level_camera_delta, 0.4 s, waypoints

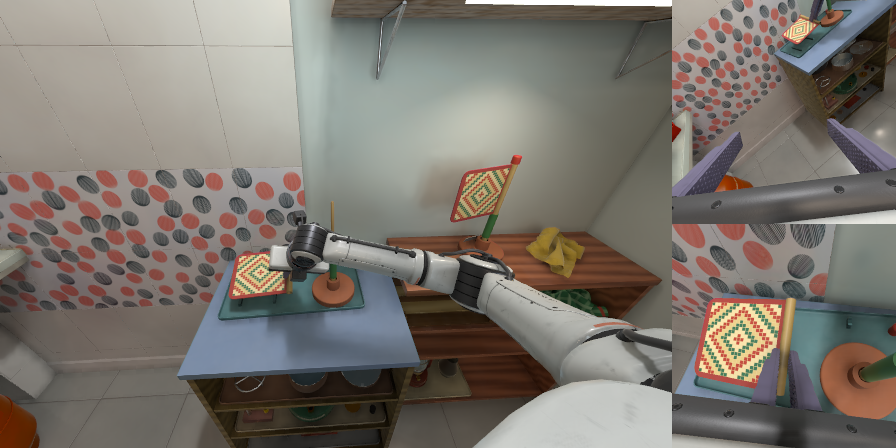R -125 481 496, -30 80 53, 95 25 17, 14. L -563 330 -107, 13 57 81, 87 33 -37, 128. Head -32 33. Camera 1230, 0 54 84, 100 0 0

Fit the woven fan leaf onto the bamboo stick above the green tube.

R519415509549494507486 L500500500500500500500
